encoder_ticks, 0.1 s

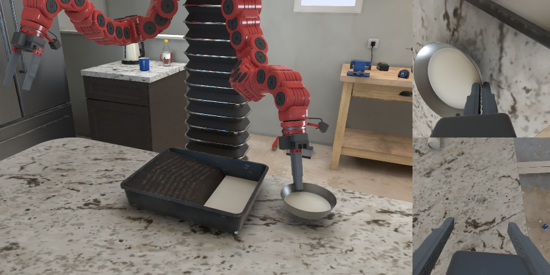R joints 47 27 -28 11 -14 -34 9, 783 -264 293, 49 -6 -87, -14 -99 0, 80. L joints 61 12 -26 19 -40 -31 -103, 605 501 53, 32 22 -92, -76 -52 -39, 2. Torso joints 812. Camera 1414 566 507, -85 -35 -38, -39 92 1
2584,2360,1727,2177,1890,1664,2151,80,2737,2183,1754,2265,1597,1692,878,2,812

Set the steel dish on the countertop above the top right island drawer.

2584,2360,1727,2177,1890,1665,2151,80,2713,2195,1751,2280,1581,1666,866,0,812
